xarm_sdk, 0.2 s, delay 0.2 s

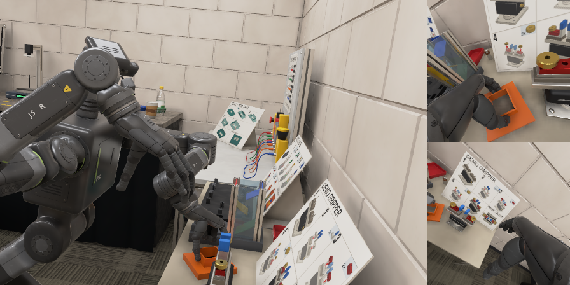R 361 -449 296, 0 0 -100, 100 0 0, 96, tips 15 -12 123, 21 106 124, 4 106 125, -13 107 122, -28 104 102. L 457 -149 28, 14 -24 -96, -86 -51 0, 53, tips 15 -9 124, 23 -77 125, 6 -77 125, -10 -40 59, -21 -40 53. Base. Camera 511 -1090 524, -8 98 -20, 99 10 10
right.set_servo_cartesian([360.8, -449.1, 295.5, -179.9, -0.1, 90.0])
right.set_gripper_position(850)
right.move_thumb(14.9, -12.0, 123.1)
right.move_index(21.1, 105.6, 124.2)
right.move_middle(3.9, 106.3, 125.3)
right.move_ring(-12.6, 106.7, 121.6)
right.move_little(-28.2, 104.3, 102.2)
left.set_servo_cartesian([456.8, -149.1, 27.8, -179.8, -16.2, -59.7])
left.set_gripper_position(473)
left.move_thumb(14.9, -8.6, 124.4)
left.move_index(23.3, -77.0, 125.3)
left.move_middle(6.5, -77.1, 124.7)
left.move_ring(-9.6, -40.1, 58.8)
left.move_little(-21.0, -39.6, 53.2)
base.move(0.0, 0.0, 0.0)

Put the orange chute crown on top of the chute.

right.set_servo_cartesian([361.1, -449.2, 295.4, -179.9, -0.1, 90.0])
left.set_servo_cartesian([456.8, -149.3, 56.5, -180.2, -16.1, -59.5])
left.set_gripper_position(342)
left.move_thumb(16.0, -22.5, 123.5)
left.move_index(22.7, -70.4, 124.5)
left.move_middle(5.8, -69.7, 123.8)
left.move_ring(-9.6, -41.1, 56.6)
left.move_little(-21.0, -40.4, 51.9)
